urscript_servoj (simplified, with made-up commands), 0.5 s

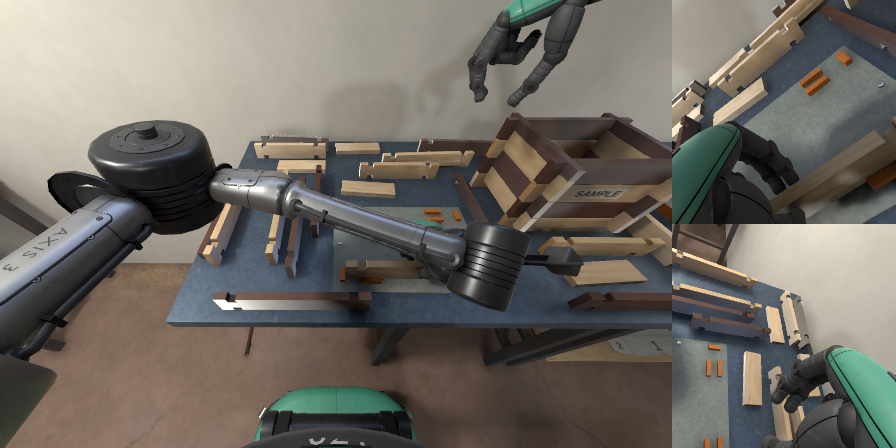R joints 97 59 -54 95 104 -91 -17, 500 -233 296, -1 -2 -100, 55 84 -2, 28, tips 15 26 124, 24 68 125, 6 69 125, -10 40 66, -21 39 60. L joints 94 -2 -96 108 47 -99 109, 365 -153 50, 4 0 -100, -100 1 -4, 19, tips 15 -28 124, 23 -62 126, 6 -62 125, -10 -40 61, -21 -38 55. Torso joints 226. Base. Head 0 41. Camera 146 0 422, 65 0 -76, 0 -100 0
right: servoj([1.6916, 1.0334, -0.9422, 1.6531, 1.8210, -1.5807, -0.2978])
right: rq_move(181)
right: set_thumb([0.015, 0.026, 0.124])
right: set_index([0.024, 0.068, 0.125])
right: set_middle([0.006, 0.069, 0.125])
right: set_ring([-0.010, 0.040, 0.066])
right: set_little([-0.021, 0.039, 0.060])
left: servoj([1.6470, -0.0427, -1.6781, 1.8852, 0.8223, -1.7307, 1.8986])
left: rq_move(206)
left: set_thumb([0.015, -0.028, 0.124])
left: set_index([0.023, -0.062, 0.126])
left: set_middle([0.006, -0.062, 0.125])
left: set_ring([-0.010, -0.040, 0.061])
left: set_little([-0.021, -0.038, 0.055])
set_torso([0.226])
set_base([0.000, 0.000, 0.0000])
set_head([0.0015, 0.7195])

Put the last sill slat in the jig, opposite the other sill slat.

right: servoj([1.5676, 0.9588, -1.0712, 1.5207, 1.5054, -1.3227, -0.0829])
right: rq_move(182)
right: set_middle([0.006, 0.068, 0.125])
left: servoj([1.7146, -0.0090, -1.6123, 1.9069, 0.8980, -1.7484, 1.8598])
left: rq_move(42)
left: set_thumb([0.015, 0.004, 0.124])
left: set_index([0.023, -0.096, 0.126])
left: set_middle([0.006, -0.096, 0.125])
left: set_ring([-0.010, -0.041, 0.066])
left: set_little([-0.021, -0.038, 0.058])
set_torso([0.227])
set_base([0.000, 0.000, 0.0002])
set_head([-0.0003, 0.7184])
